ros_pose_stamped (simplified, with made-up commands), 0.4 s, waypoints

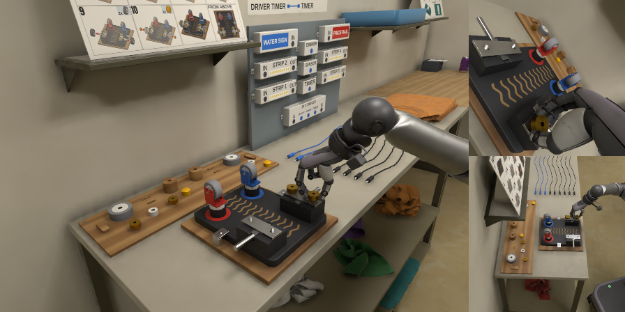R 350 -336 77, -2 0 -100, 99 -16 -2, 18, tips 12 23 104, 20 54 106, 5 54 106, -9 36 47. Base. Camera 247 249 426, 40 -82 -40, -91 -42 -5
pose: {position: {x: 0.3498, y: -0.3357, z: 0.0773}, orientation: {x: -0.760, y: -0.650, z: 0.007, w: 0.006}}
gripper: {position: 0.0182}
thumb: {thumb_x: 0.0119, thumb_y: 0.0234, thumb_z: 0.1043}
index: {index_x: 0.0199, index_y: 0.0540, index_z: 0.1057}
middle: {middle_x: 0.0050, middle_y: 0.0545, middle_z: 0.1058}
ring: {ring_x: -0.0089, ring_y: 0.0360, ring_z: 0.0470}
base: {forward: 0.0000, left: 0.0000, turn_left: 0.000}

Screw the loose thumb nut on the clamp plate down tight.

pose: {position: {x: 0.3502, y: -0.3346, z: 0.0786}, orientation: {x: -0.981, y: -0.195, z: 0.003, w: 0.001}}
gripper: {position: 0.0031}
thumb: {thumb_x: 0.0155, thumb_y: 0.0366, thumb_z: 0.1013}
index: {index_x: 0.0188, index_y: 0.0483, index_z: 0.1041}
middle: {middle_x: 0.0050, middle_y: 0.0458, middle_z: 0.1029}
ring: {ring_x: -0.0089, ring_y: 0.0360, ring_z: 0.0468}
base: {forward: -0.0002, left: 0.0000, turn_left: 0.000}
